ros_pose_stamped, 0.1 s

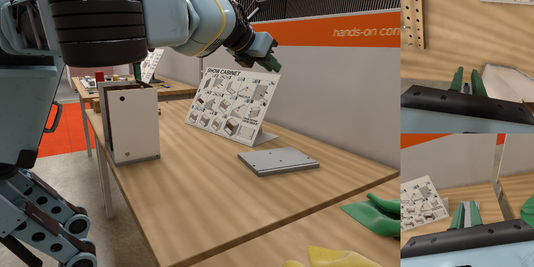R 594 -392 1082, 86 8 -50, 9 -100 0, 14. L 416 253 985, 0 -16 -99, -1 -99 16, 20. Base. Camera 102 -904 1139, 45 83 -33, 88 -48 1
right_pose: {position: {x: 0.5940, y: -0.3920, z: 1.0825}, orientation: {x: -0.866, y: -0.040, z: -0.499, w: 0.023}}
right_gripper: {position: 0.0137}
left_pose: {position: {x: 0.4156, y: 0.2533, z: 0.9849}, orientation: {x: 0.997, y: -0.004, z: 0.002, w: 0.080}}
left_gripper: {position: 0.0200}
base: {forward: 0.0000, left: 0.0000, turn_left: 0.000}

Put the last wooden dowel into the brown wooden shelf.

right_pose: {position: {x: 0.5939, y: -0.3920, z: 1.0823}, orientation: {x: -0.866, y: -0.040, z: -0.499, w: 0.022}}
left_pose: {position: {x: 0.4468, y: 0.2927, z: 0.9539}, orientation: {x: 0.996, y: 0.000, z: 0.012, w: 0.087}}
base: {forward: 0.0000, left: -0.0002, turn_left: 0.000}
